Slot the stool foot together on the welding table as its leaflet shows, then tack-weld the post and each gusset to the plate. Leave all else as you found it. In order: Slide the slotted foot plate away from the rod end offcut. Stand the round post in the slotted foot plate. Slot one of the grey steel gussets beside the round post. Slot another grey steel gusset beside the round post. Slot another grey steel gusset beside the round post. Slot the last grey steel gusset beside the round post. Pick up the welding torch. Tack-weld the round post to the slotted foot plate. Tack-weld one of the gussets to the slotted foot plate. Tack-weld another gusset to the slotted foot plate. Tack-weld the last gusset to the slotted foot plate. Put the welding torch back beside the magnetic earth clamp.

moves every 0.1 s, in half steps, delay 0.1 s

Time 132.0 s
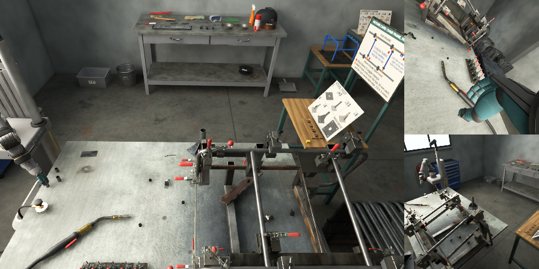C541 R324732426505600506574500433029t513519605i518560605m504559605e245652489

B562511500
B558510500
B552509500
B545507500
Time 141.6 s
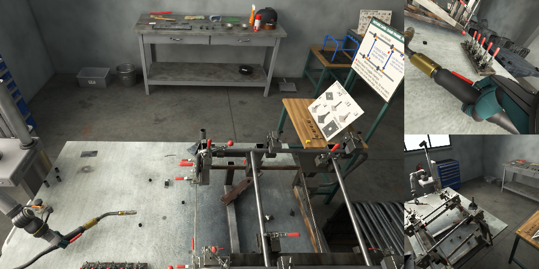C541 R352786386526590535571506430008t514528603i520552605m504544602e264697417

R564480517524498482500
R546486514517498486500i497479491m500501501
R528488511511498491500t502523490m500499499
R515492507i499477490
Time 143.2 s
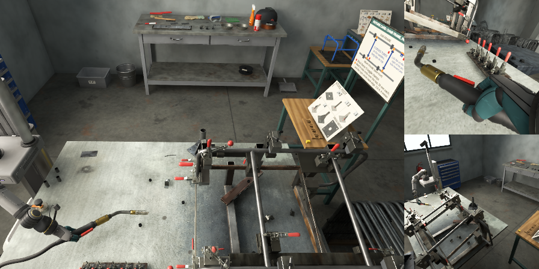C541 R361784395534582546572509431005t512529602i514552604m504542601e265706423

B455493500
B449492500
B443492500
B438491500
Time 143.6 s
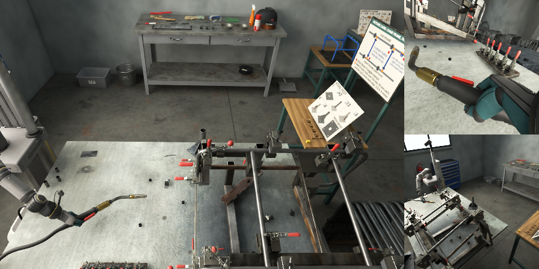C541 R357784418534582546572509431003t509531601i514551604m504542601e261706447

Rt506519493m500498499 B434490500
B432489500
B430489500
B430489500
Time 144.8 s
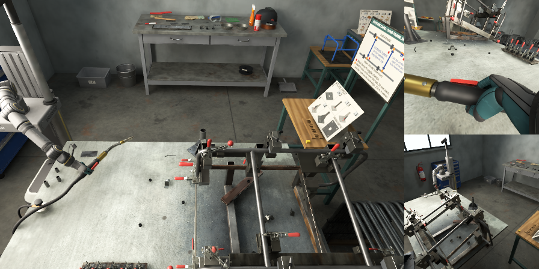C541 R342784493534582545571509430000t508533601i519548603m503544602e247707522

B473496500
B482497501
B491499501
B495503501
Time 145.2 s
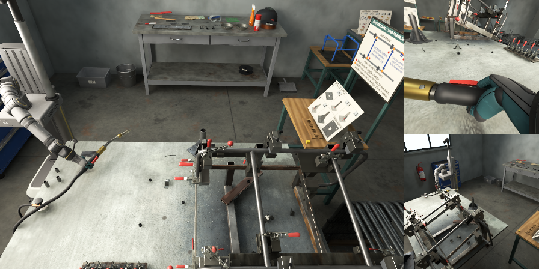C541 R340784502535582546571509430001t506533600i519547603m504546603e244707534

B491509500
B484517500
B476525500
B469533500
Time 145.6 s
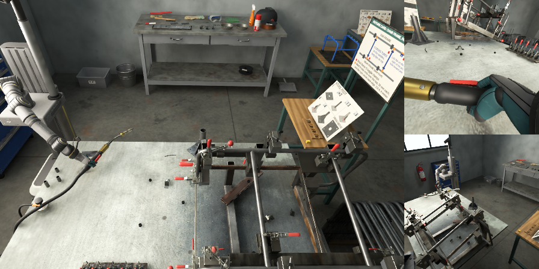C541 R344784507535582546571509430001t506533600i519547603m504546603e248707538

B463539499
B458543499
Rt506515493i499494498m500496498 B456546499
B455548499
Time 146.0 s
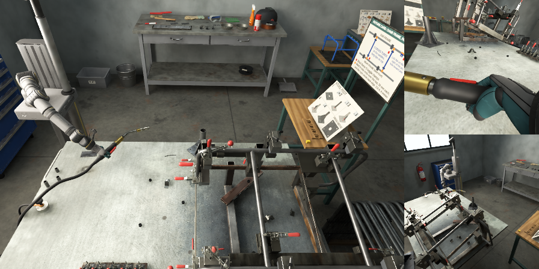C541 R365784529534583545571508430000t510536600i518540600m503544602e269706559

B455548498
B456546499
B460542500
B465537500
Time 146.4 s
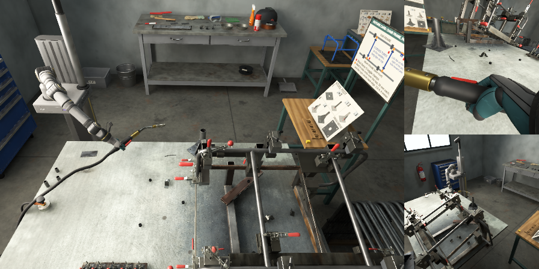C541 R381784544535583544570508429000t510536600i518541601m503544602e283706573

B471531499
B478523499
B486514500
hold
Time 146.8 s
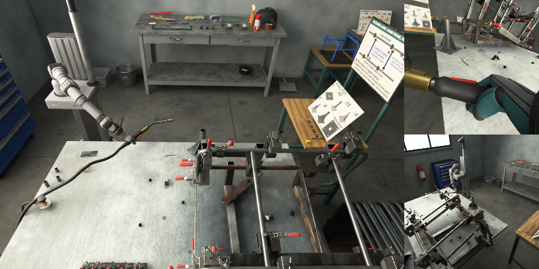C541 R394784556534583544570509430000t510536600i518541601m503544602e297706587

hold
hold
hold
hold
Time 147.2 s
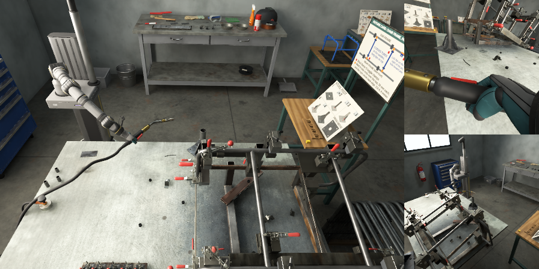C541 R394784557533583544571509430000t510536600i518541601m503544602e299706588

R498492501500500500500
hold
R497492503
R498494508 B500501500
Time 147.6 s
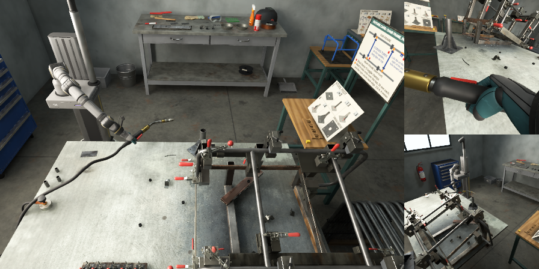C541 R394784556532584544571509430000t510536600i518541601m503544602e299705588

B500502500
R497496510 B500503500
R495496511 B500503500
R493496510 B501504500
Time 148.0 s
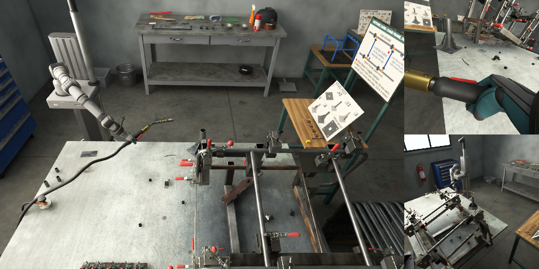C541 R394784556532584543571509430000t510536600i518541601m503544602e300705588

R491496510 B501504500
R491496510 B500505500
R488494511 B500505500
R488494511 B501506500
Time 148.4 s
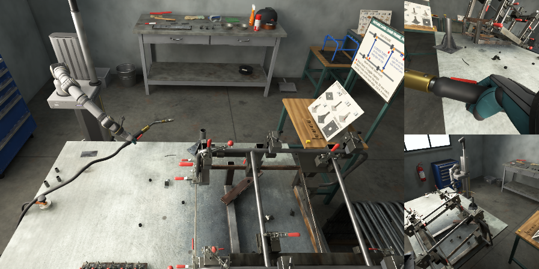C541 R394784556532584543571509430000t510536600i518541601m503544602e300703587

R486496510 B501506500
R484496512 B501507500
R481496513 B501507500
R479494513 B501508500
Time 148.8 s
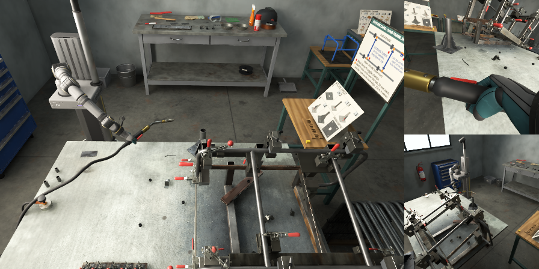C541 R394784556532584543570509430000t510536600i518541601m503544602e300701585

R479496513 B501509500
R479496513 B501509500
R478496512 B501509500
R475494513 B501510500
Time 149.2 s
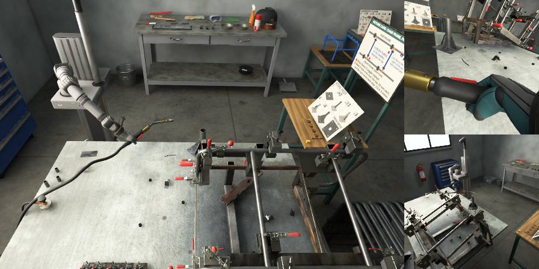C541 R394784556532584543570509430000t510536600i518541601m503544602e301699583

R473496513 B501511499
R473496513 B501511499
R471496512 B501511500
R469494513 B501512500
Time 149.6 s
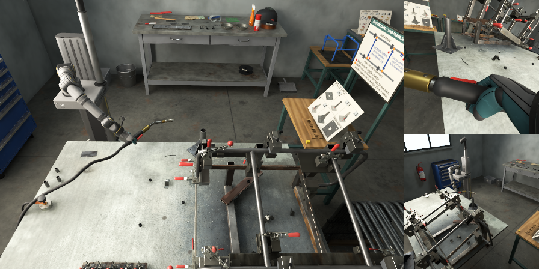C541 R394784556532584543570509430000t510536600i518541601m503544602e301697581

R469496513 B501512500
R469496513 B502513500
R466496515 B502513500
R465496512 B502514500
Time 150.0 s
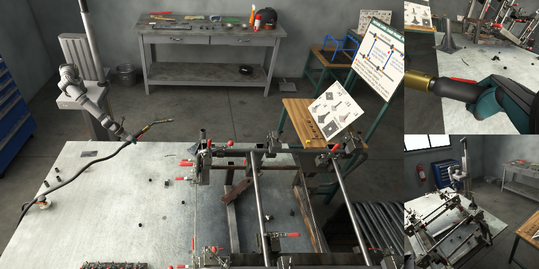C541 R394783556533584543570509429000t510536600i518541601m503544602e302695578

R464496516 B501514500
R464496514 B501514500
R462496515 B502514499
R460496515 B502515499
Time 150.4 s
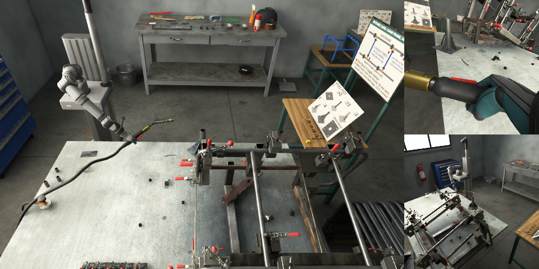C541 R394783556533584543570509429000t510536600i518541601m503544602e303693575

R460496515 B502516500
R460496515 B502516500
R460498515 B502516500
R458498514 B501516500
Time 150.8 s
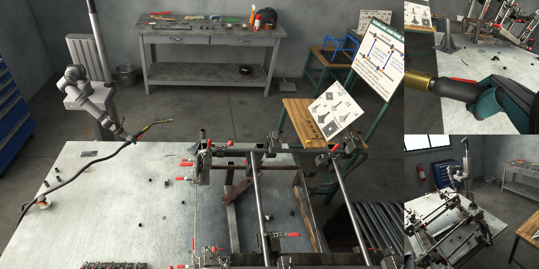C541 R394783555533584543570509429000t510536600i518541601m503544602e303691574

R457496516 B501516500
R455496516 B502516500
R455496516 B502517500
R456498514 B502517499
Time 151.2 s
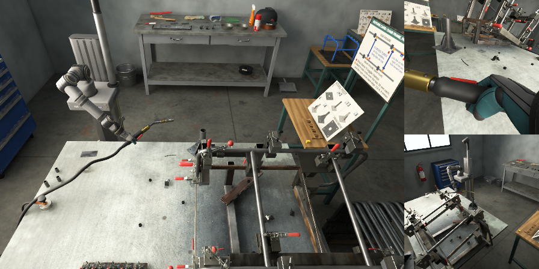C541 R394783555533584543570509429000t510536600i518541601m503544602e304690572

R455496516 B502517499
R455496516 B502517500
R454496515 B502518500
R453498517 B502518500
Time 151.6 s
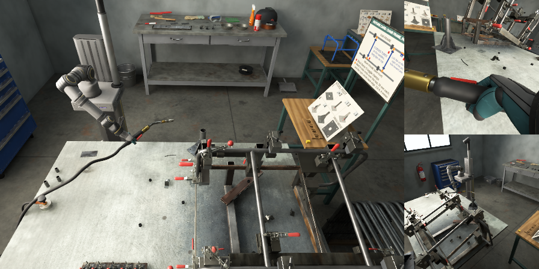C541 R394783555533584543570509429000t510536600i518541601m503544602e304689571

R453498517 B502518500
R453498517 B502517499
R454496515t507516492 B502517499
R454496515 B502518500
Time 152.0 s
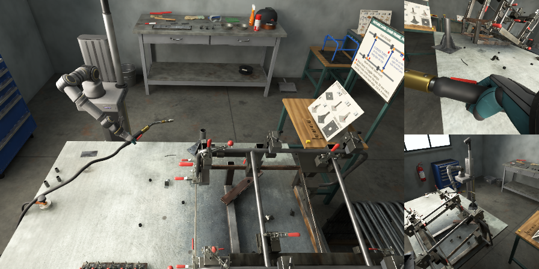C541 R393784555533584543570509429000t510536600i518541601m503544602e305689571

R453496517 B502518500
R453498517 B502518500
R453498517 B502518500
R453498517 B502518500
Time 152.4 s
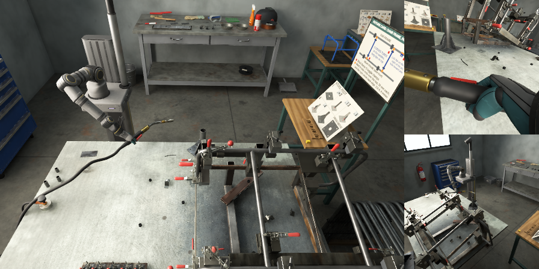C541 R393783555533584543570509429000t510536600i518541601m503544602e305688571

R454496515 B502518499
R453496517 B502518499
R454496515 B502517500
R455498516 B502517500
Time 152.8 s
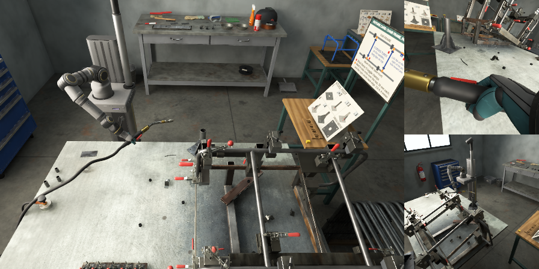C541 R393783555532584543570509429000t510536600i518541601m503544602e306688573

R454496515 B502517500
R455496516 B502517500
R455496516 B502517500
R455498516 B502517499
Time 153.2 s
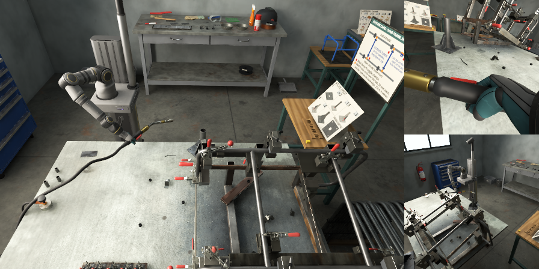C541 R393783555532585542570509429000t510536600i518541601m503544602e307688575

R457498516 B502517499
R457498516 B502517500
R459496517 B501516500
R459496517 B501516500
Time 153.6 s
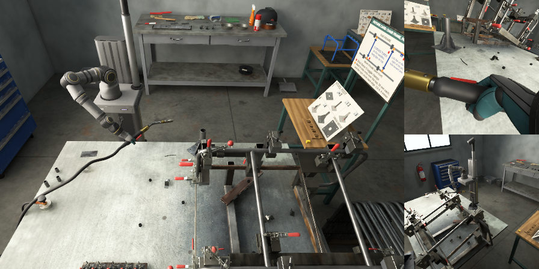C541 R393784555532585542570509429000t510536600i518541601m503544602e308688577

R460496515 B502515500
R462498515 B502515500
R462498515 B502515499
R462498515 B502515499
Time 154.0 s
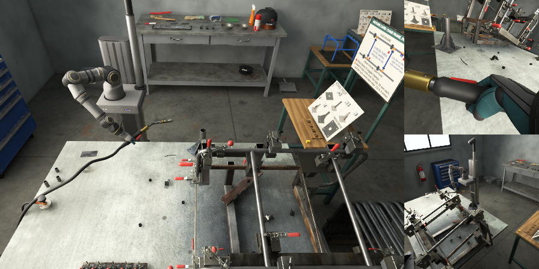C541 R392783555532585542570509429000t510536600i518541601m503544602e309687580

R464496514 B502514500
R464496514 B501514500
R466496515 B501514500
R466498515 B501513500
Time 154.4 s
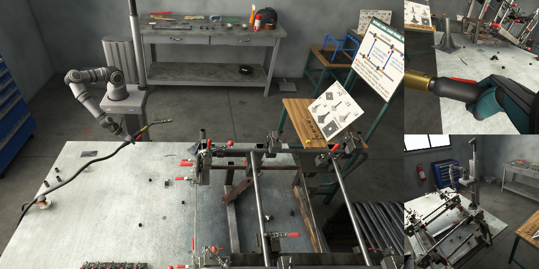C541 R392783555532585542570509429000t510536600i518541601m503544602e311687583

R468498515 B502512500
R468498515 B502512500
R471496514 B501512500
R473496515 B501512500
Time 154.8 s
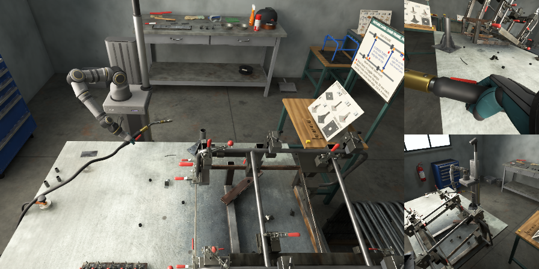C541 R392784555532585542570509429000t510536600i518541601m503544602e313687586

R474496515 B501511499
R475498513 B501510499
R477498514 B501510500
R477496514 B501510500
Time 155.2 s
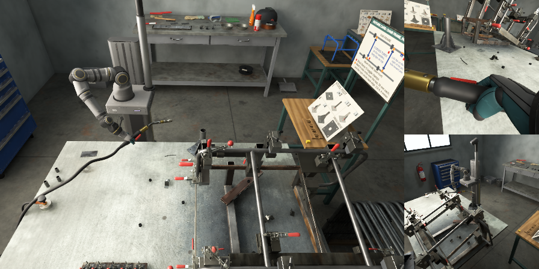C541 R391783555532585542570509429000t510536600i519541601m503544602e315687589

R479496513 B501509500
R481496513 B501508500
R481498513 B501508500
R484498512 B501507500
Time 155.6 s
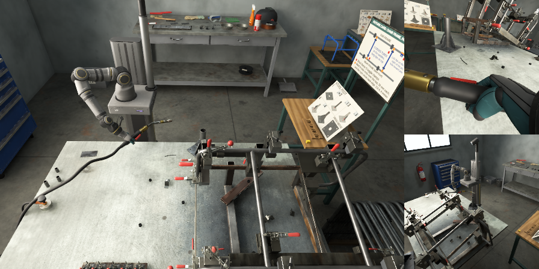C541 R391783555532585542570509429000t510536600i519541601m503544602e317687591

R486498512 B501507500
R486496512 B501506500
R488496511 B501506500
R490496512 B500505500
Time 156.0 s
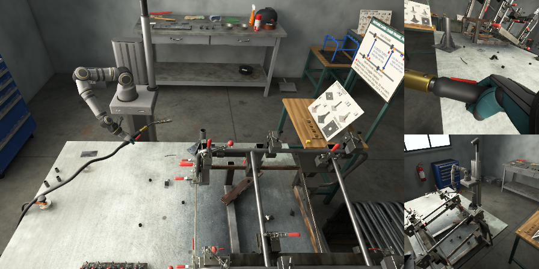C541 R391783555532585542570509429000t510536600i519541601m503544602e319687593

R492496512 B500505500
R494496513 B501504500
R495496511i498492496 B501503500
R495498509 B500503500
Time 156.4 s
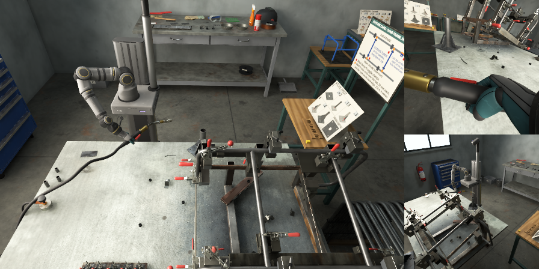C541 R391783555532585542570509429000t510536600i518541601m503544602e320687594

hold
R501498511 B500502500
R501496511
hold
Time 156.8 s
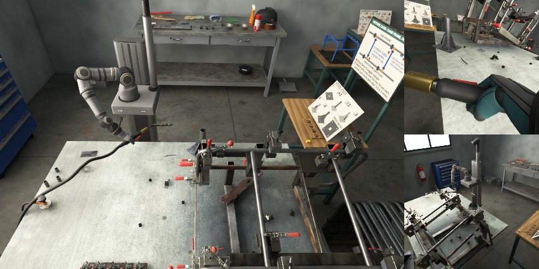C541 R391784555532585543571509430000t509536600i515542601m503543602e320687594

hold
hold
hold
R503486482502498501500t507516493
R509478463504498499500
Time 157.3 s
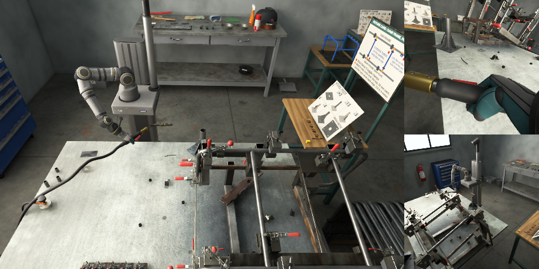C541 R391783555532584543571509430000t509536600i515542601m503543602e320687594

R517470438508496500500
R524464428513496498500
R525460418513496498500
R526458414514496496500
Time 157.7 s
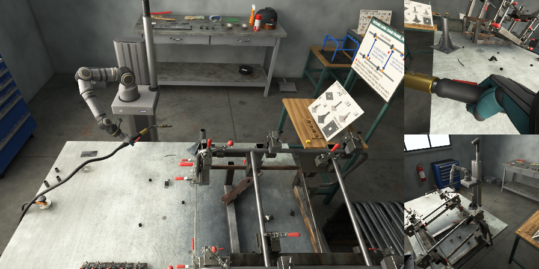C541 R392780547529584546573512432000t509535600i515542601m503543602e325686589

R526460414516494496500
R529460413516494496500
R529460413516494496500
R528460415516494496500
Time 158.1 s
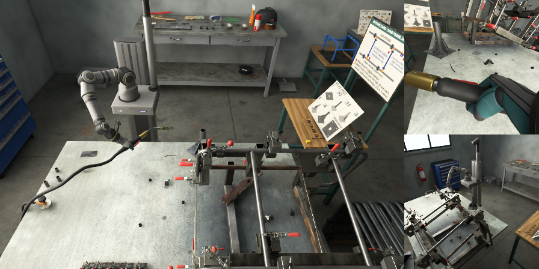C541 R396774532527581552575516436000t509536600i515543601m503543602e333687580

R524466428514494496500t505515493
R521472446
R514480467507498496500
R510486482507498496500
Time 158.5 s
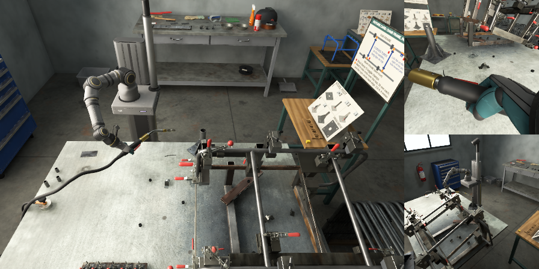C541 R399768519525578557577520439000t510536600i515543602m503543602e342692572

R506492494
R504494499t504514494i502489495
R503496503503498497500
Rt503514494
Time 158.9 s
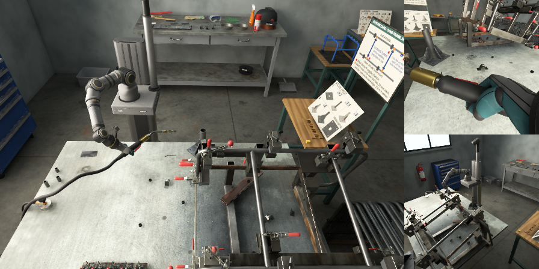C541 R400767516525577559577521439000t510536600i514543602m503543602e345693570

hold
hold
R502498501503492497500
R501498496502484499500
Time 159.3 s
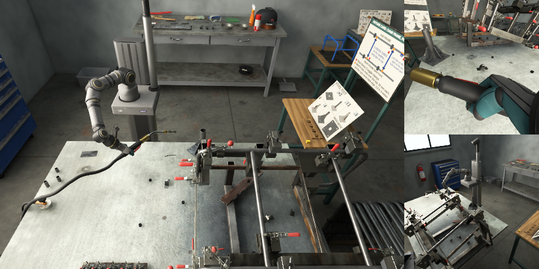C541 R400767515525577559577521440000t509536600i515543602m503544602e345693570

R499502489502474499500
R498502485502470501500t503513494i502488495
R498502487502472501500t503516493i502486494m501495499
R500500494502478501500
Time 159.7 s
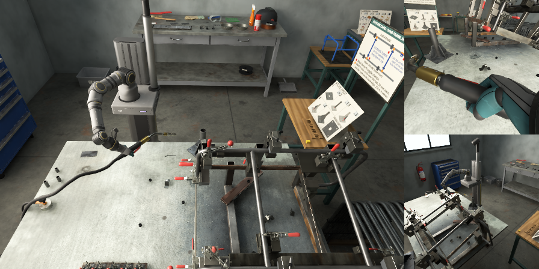C541 R399768513518577561583522448000t509536600i515543601m503544602e350697567

R500498500
hold
hold
hold
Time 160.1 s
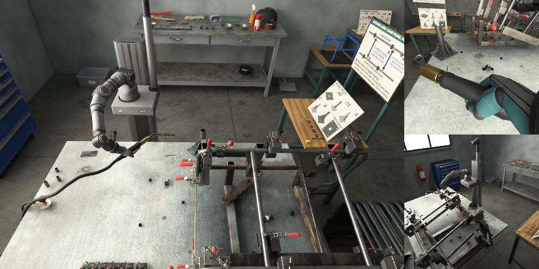C541 R398768512512577562586523455000t510536600i516542602m504543603e355701565

R503496505
hold
Rt507504502i499508501m500490492
Rt510505502m500487490
Rt511505501i498516504m500487490
Rt508505500i499516504m500488490
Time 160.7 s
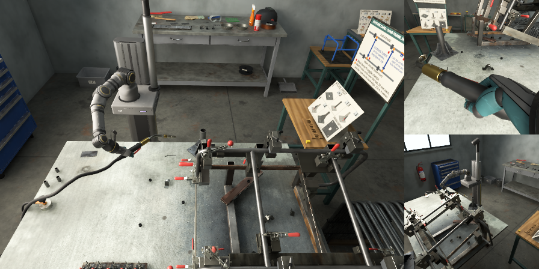C541 R398768512512577562587523455000t514535603i515547603m504538599e355701565

Ri500516502m501491489
Rt499505500i501517501m501490488
Rt495506499i503517500m501490488
Rt491506499i506517500m500491488
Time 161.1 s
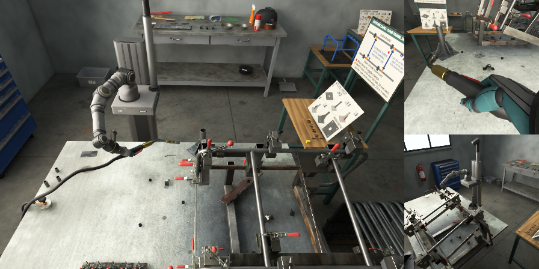C541 R398768512511577563587523456000t521536604i513561606m505529590e355702565

Ri507517500m500491488
Rt494507498i507517499
Rt495508498i507517499
Rt496509497i507517498
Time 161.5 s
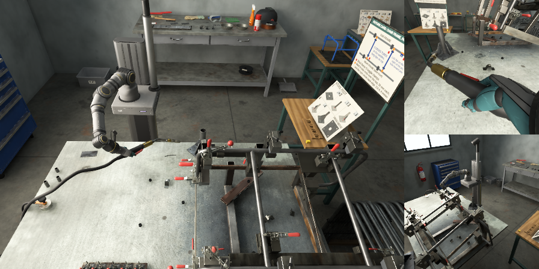C541 R398768512511577563587523456000t515535605i515568607m505529587e355702565

hold
hold
Rt499505496i500507499m500498494
Rt501516491m500495491
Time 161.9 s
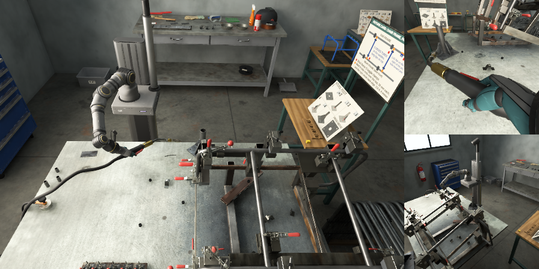C541 R398768512511577563587523456001t515537605i516571608m505529587e355701565

Rt501520488i501517497
Rt502525482
Rt502525479i505517497m500495493
Rt502524478i509516496
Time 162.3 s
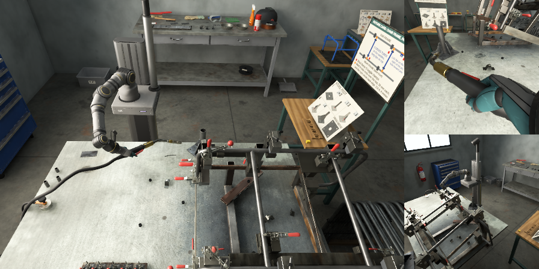C541 R398768512511577563587524456000t517547598i514577607m505531585e355702565

Rt502523477i510516495
Rt502522477i510516495m500494493
Rt502522477i510516495m500495493
Rt502521476i511515494
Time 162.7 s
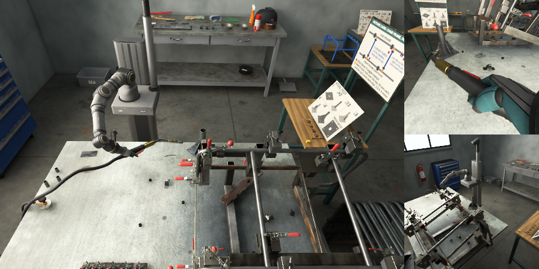C541 R399768512510577563587524457000t517552593i515583606m504532584e356701565

hold
hold
hold
Rt500520478i501507497
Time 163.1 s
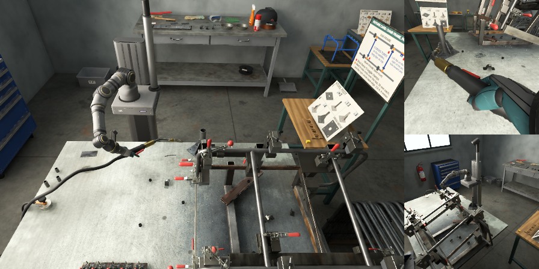C541 R398768512510577563587524457000t517553591i518589604m504532582e356701565

Rt499520478i501508497m500496494
Ri503507497
Ri507507497m500496494
Ri510506497m500496494
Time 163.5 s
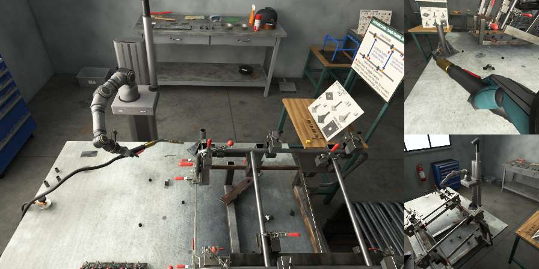C541 R398768512510577563587524457000t515554590i515587605m505532580e356701565

hold
Rt501518480i510511496m500496494
Ri511515494
hold
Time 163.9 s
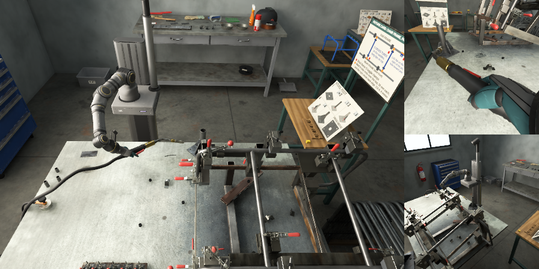C541 R398768512510577563587524457000t515555590i517586605m505533579e356701565

hold
R501496504502510494500
R500494506502518494500
R500494508502530494500
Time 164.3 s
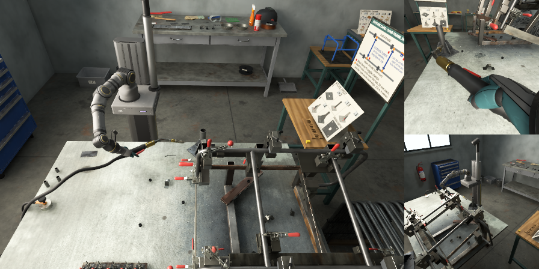C541 R399768512512577562586524454000t515555590i517586605m505533579e354700565

R497492510499538496500
R496492511499544496500
R496492511500546494500
R497494510502538494500
